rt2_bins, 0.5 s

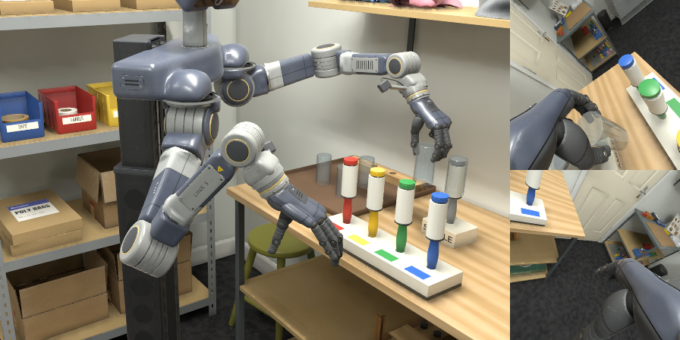R 363 -436 216, 0 0 -100, 100 0 0, 96, tips 15 -12 123, 21 106 124, 4 106 125, -13 107 122, -28 104 102. L 620 54 268, -1 0 -100, -74 67 1, 44, tips 16 -16 124, 24 -75 125, 6 -75 125, -10 -42 56, -22 -42 51. Base. Camera 454 -1413 731, -18 92 -34, 98 19 1

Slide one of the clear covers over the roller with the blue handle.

0 128 127 128 128 128 128 0 128 128 128 128 128 128 128 128 128 128 128 128 128 128 128 142 42 168 128 128 128 179 128 128 128 128 128 128 128 128 128 128 128 128 128 128 128 128 128 128
